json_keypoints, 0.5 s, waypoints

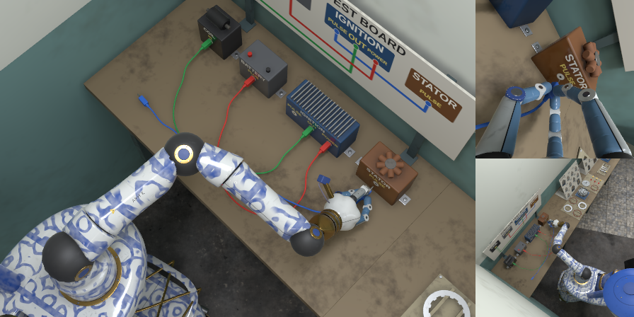R 571 -476 64, 82 -20 -53, 5 -91 42, 7, tips 0 -14 146, 5 2 143, -13 8 146. Camera 6 -545 1550, 30 24 -92, 53 -85 -5
{"arm": {"points": [472.0, -451.3, 128.2, 569.9, -463.3, 58.5, 571.2, -487.9, 69.8], "thumb": [0.0, -14.4, 146.0], "index": [4.6, 2.5, 142.9], "middle": [-13.0, 7.8, 146.2]}}

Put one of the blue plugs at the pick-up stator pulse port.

{"arm": {"points": [476.7, -450.8, 127.3, 574.8, -466.2, 59.3, 575.7, -484.3, 67.6], "thumb": [0.0, -11.4, 144.5], "index": [7.3, 4.4, 144.1], "middle": [-10.9, 3.3, 144.2]}}
